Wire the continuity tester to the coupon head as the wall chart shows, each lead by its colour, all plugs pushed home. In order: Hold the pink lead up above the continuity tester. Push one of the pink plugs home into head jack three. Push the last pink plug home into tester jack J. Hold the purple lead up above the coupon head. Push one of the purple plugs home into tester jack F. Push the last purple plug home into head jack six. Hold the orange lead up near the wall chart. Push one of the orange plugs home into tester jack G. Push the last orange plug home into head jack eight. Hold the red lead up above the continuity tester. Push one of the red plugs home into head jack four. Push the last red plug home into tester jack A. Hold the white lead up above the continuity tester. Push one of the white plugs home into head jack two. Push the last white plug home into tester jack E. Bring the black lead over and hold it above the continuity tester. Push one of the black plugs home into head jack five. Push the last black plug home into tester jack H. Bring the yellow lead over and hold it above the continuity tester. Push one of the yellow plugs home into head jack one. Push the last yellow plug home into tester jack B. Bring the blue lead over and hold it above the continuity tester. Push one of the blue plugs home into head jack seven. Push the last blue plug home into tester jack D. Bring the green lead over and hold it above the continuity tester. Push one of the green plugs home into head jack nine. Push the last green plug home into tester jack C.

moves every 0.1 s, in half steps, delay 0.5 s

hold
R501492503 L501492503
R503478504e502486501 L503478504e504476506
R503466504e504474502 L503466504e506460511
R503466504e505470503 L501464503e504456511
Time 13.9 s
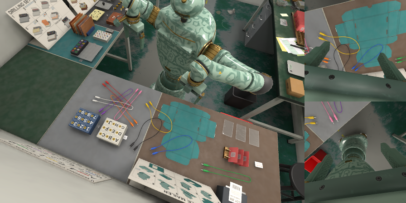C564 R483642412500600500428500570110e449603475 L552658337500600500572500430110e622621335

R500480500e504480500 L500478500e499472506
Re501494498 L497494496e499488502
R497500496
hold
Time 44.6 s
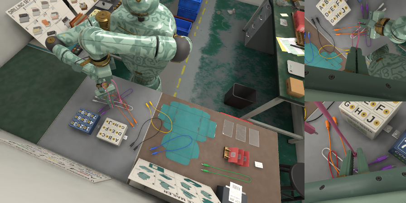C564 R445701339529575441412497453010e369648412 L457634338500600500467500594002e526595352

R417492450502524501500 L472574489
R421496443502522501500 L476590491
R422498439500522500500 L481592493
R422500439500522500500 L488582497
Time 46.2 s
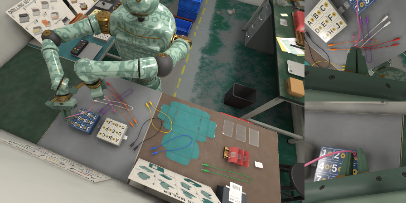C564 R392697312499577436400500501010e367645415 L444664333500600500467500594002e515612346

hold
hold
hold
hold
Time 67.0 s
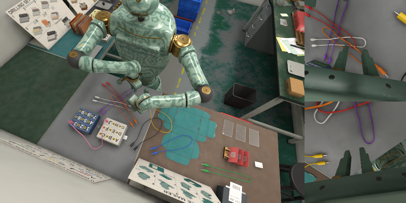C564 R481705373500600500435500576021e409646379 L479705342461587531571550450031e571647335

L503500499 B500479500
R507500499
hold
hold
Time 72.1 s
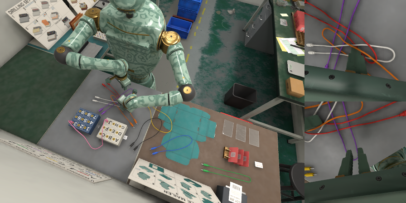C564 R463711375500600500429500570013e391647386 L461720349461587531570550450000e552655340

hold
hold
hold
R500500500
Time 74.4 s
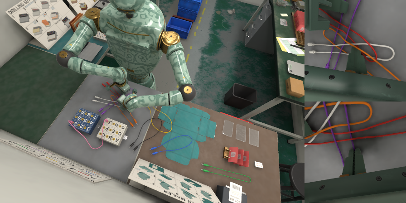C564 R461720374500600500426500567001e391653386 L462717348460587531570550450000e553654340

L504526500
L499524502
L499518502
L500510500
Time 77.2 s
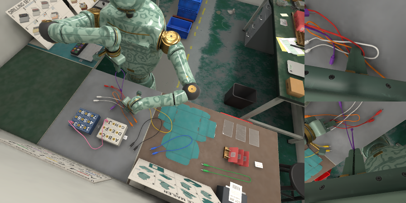C564 R461654375501600500430500571001e391612392 L468720347461586531570550450000e558655342

R482422483500530500500
R483432485500524500500
R485450489499518502500
R494472495499510502500
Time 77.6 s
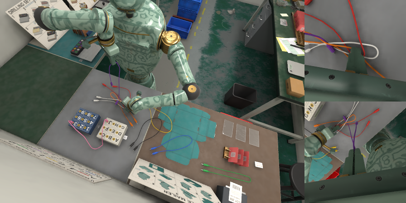C564 R457634371500600500446500584001e392601398 L468720347461586531570550450000e558655342

R499492497500504500500
hold
hold
hold
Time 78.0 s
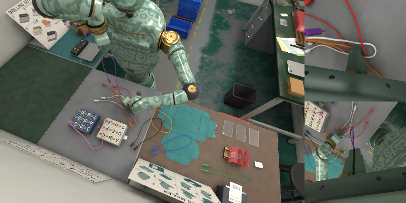C564 R454622368500600500460500591001e395592404 L468720347461586531570550450000e558655342

hold
hold
hold
hold
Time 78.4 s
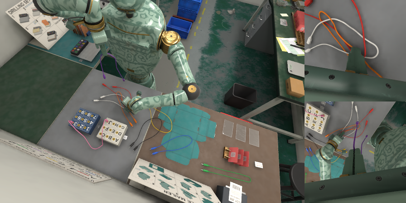C564 R454621368500600500461500592001e395591404 L468720347461586531570550450000e558655342

hold
hold
hold
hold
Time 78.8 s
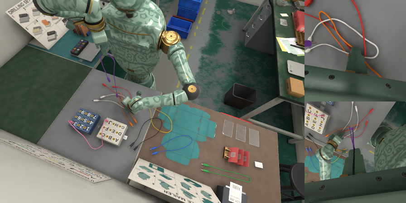C564 R454621368500600500461500592001e395591404 L468720347461586531570550450000e558655342

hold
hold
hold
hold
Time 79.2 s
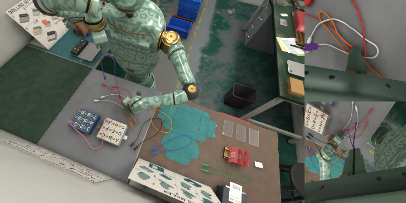C564 R454621368500600500461500592001e395591404 L468720347461586531570550450000e558655342

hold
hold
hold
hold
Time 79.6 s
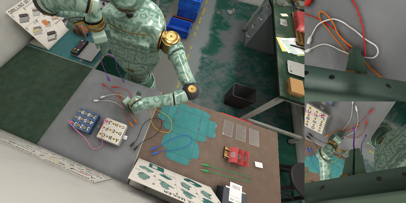C564 R454621368500600500461500592001e395591404 L468720347461586531570550450000e558655342

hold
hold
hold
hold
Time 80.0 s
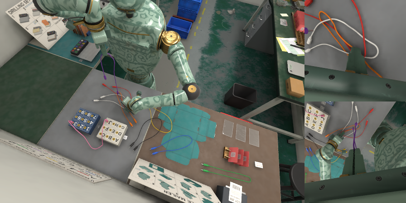C564 R454621368500600500461500592001e395591404 L468720347461586531570550450000e558655342

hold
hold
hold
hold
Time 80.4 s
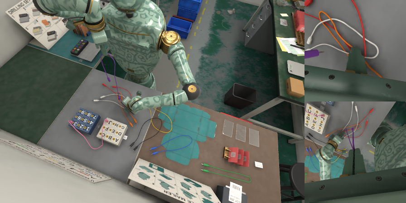C564 R454621368500600500461500592001e395591404 L468720347461586531570550450000e558655342

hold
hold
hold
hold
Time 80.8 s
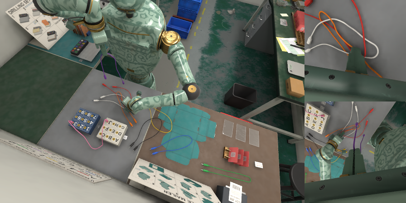C564 R454621368500600500461500592001e395591404 L468720347461586531570550450000e558655342

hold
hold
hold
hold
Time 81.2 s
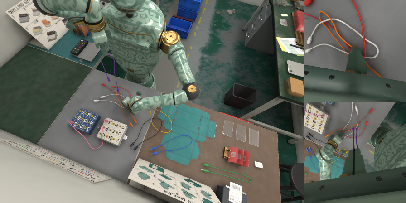C564 R454621368500600500461500592001e395591404 L468720347461586531570550450000e558655342

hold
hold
R496500498500502500500 L501488498498498499521
R494500495499506502500 L504472497
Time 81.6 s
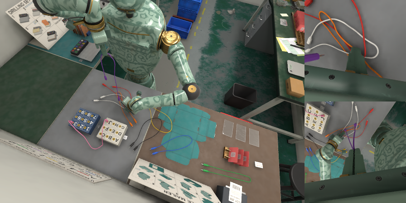C564 R454621368500600500461500592001e395591404 L468720347461586531570550450000e558655342

R492498494499512502500 L506464496
R492498494500518500500 L504458497499502502500
R486500493500524500500 L499460497495504502500
R480500491500530500500 L492466498489508504500
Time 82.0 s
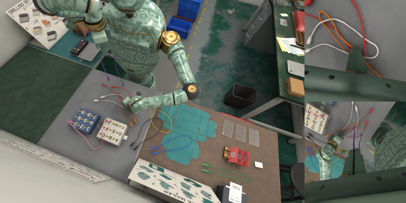C564 R453621368500600500462500592001e395591404 L468719347460587531570550450018e558654342

R476500489500536500500e490508498 L479472501481514507500
R475500486500540500500e488510497 L471474502472518509500
R470500484500546500500 L468476503471518511500
R466498482499552502500 L470476503471518511500
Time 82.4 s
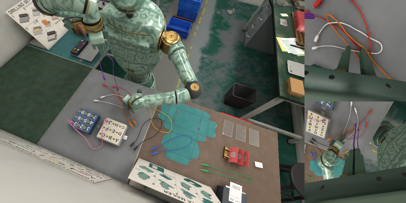C564 R451621366500600500474500597001e394591404 L469711346460587529570549448021e560650342

R465498479499556502500 L470478503471518511500
R465498479497560501500 L470478503473518511500
R464500479498558499500 L470478503473518510500
R465500479500556500500 L470478503473518510500
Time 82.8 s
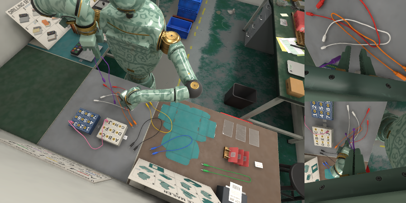C564 R445621363500600500504500600001e392593404 L463705346458589518560543432021e557646341

R466498482500552500500 L470478503473518511500
R472502485499546502500 L471476502471518511500
R475514486499540502500 L468474503471518511500
R479530488500534500500 L465476504471518511500
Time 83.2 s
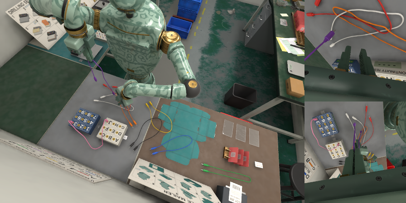C564 R438621358500600500547500588001e389594405 L456700346453588506546530417021e554643340

R483546490500528500500e473544483 L465488504473516510500
R486554491499522502500e470550484 L469500501479514508500
R489548495500516500500e476536491 L476514500489508506500
R495532497500512500500 L481524498494504504500
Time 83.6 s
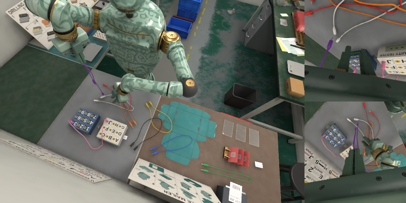C564 R431622354500600500575500566001e387595405 L449695346446584494532514406021e549641339

R497518501 L487524499
R499512502 L492520498
R502506501500500500500 L496510500
hold
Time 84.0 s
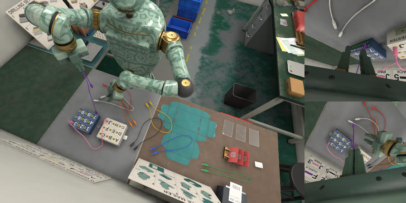C564 R428634352500600500586500551001e382604402 L442696346440579487522501402021e545641338

hold
hold
hold
hold
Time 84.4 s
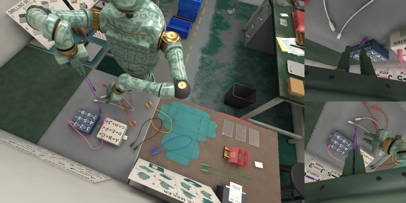C564 R427636352500600500587500549001e380606401 L440700346440579487521500402021e542644337

hold
hold
hold
hold
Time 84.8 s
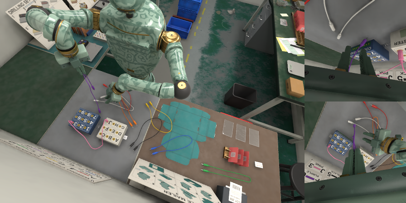C564 R428636352500600500587500549001e380606401 L440700346440579487521500402021e542644337

hold
R498500499
R493500481
R490498464
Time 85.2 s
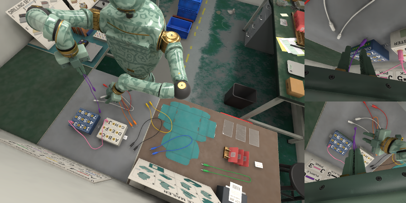C564 R428636352500600500587500549001e381606401 L440700346440579487521500402021e542644337

R489498457 L500500500
R491498463
R494488480
R498478495
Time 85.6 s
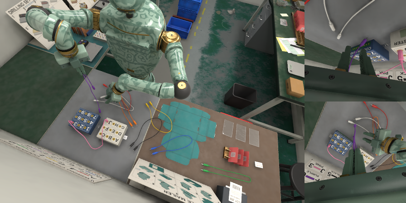C564 R427636350500600500587500549001e381606401 L440700346440579487521500402021e542644337

R500474500
R502476501
R501486503
hold
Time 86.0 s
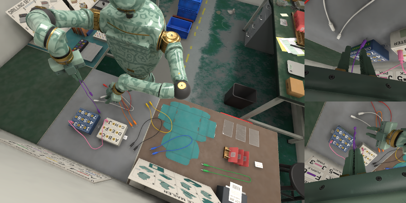C564 R425635342500600501587500549001e386604399 L440700346440579487521500402021e542644337

R501498507
R503498512
R505498518
R505498518
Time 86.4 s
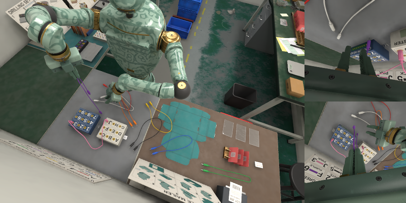C564 R425631342500600500587500549001e388602399 L440700346440579487521500402021e542644337

R506500520
R505500522
R506498520
R506498520
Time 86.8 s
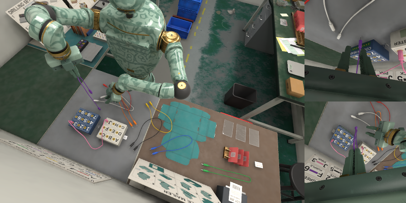C564 R426631344500600500587500549001e387601400 L440700346440579487521500402021e542644337

R506498520
R506500520
R505508518
R504518515
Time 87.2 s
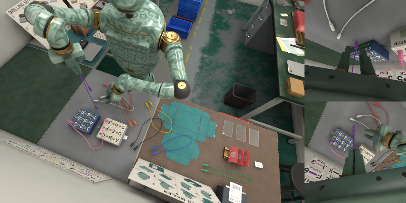C564 R427631348499600500587501549001e384602402 L440700346440579487521500402021e542644337

R502520510
R500520504
hold
R502502501
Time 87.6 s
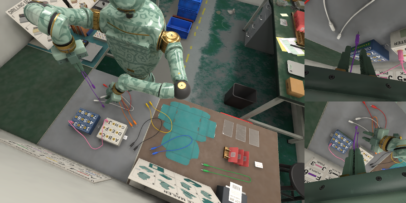C564 R428632353499600500587501549001e382602403 L440700346440579487521500402021e542644337

hold
hold
hold
hold
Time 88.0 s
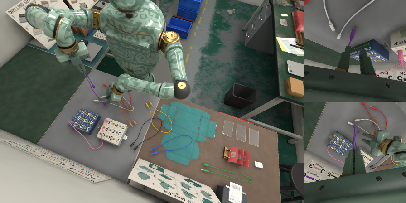C564 R428635354499600500587500549001e380605402 L440700346440579487521500402021e542644337

hold
hold
hold
R507500508
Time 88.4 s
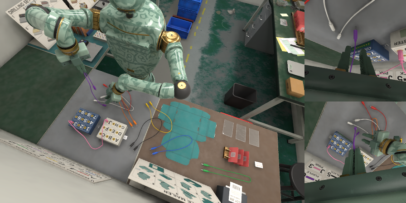C564 R428635353499600500587500549001e380605402 L440700346440579487521500402021e542644337

R514500513
R516498512e503506495
R515498511
hold
